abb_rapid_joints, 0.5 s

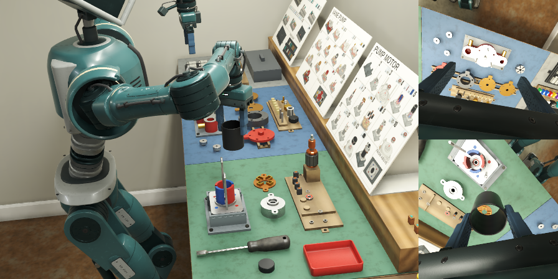R joints 114 49 -102 122 106 -87 20, 369 -173 220, 0 0 -100, -77 64 0, 57. L joints 0 116 18 120 -59 91 -146, 327 349 302, 0 0 -100, 0 100 0, 110. Torso joints 428. Base. Camera 153 -1460 845, 10 89 -45, 98 -15 -8
T_ROB_R: MoveAbsJ [114.1,49.0,-102.5,121.8,106.3,-86.7,20.3], vmax, fine, tool0;
T_ROB_R: g_MoveTo 57.3;
T_ROB_L: MoveAbsJ [-0.2,116.4,17.8,119.8,-58.6,90.8,-145.7], vmax, fine, tool0;
T_ROB_L: g_MoveTo 110.0;
Set_torso [427.6];
Set_base [0.0,0.0,0.0];

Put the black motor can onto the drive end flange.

T_ROB_R: MoveAbsJ [117.5,66.5,-103.0,131.3,106.1,-92.1,9.1], vmax, fine, tool0;
T_ROB_R: g_MoveTo 52.5;
T_ROB_L: MoveAbsJ [-0.2,116.3,17.7,119.8,-58.8,90.7,-145.7], vmax, fine, tool0;
Set_base [-0.1,-0.2,0.0];
